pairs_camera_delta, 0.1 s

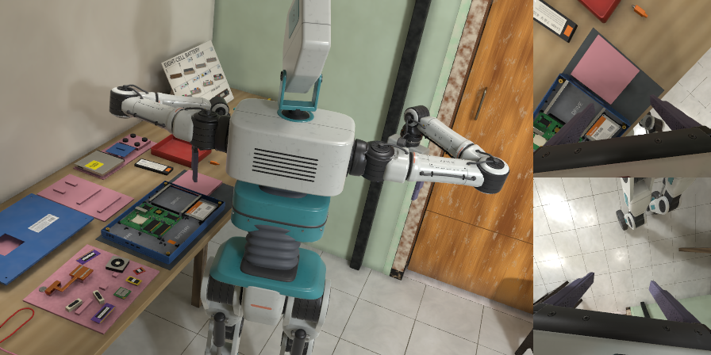R 431 30 1841, -12 85 51, -73 -43 54, 128. L -184 -7 1944, -10 85 51, 91 -12 39, 128. Base. Camera 1094, 12 -85 -51

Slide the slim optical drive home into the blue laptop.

R: position x=+0 y=+0 z=+0 rotation rx=+0.0 ry=+0.0 rz=-0.1 | L: position x=-61 y=-16 z=+14 rotation rx=-0.4 ry=+5.6 rz=+4.1 | base forward=+0 left=+0 turn_left=+0.0
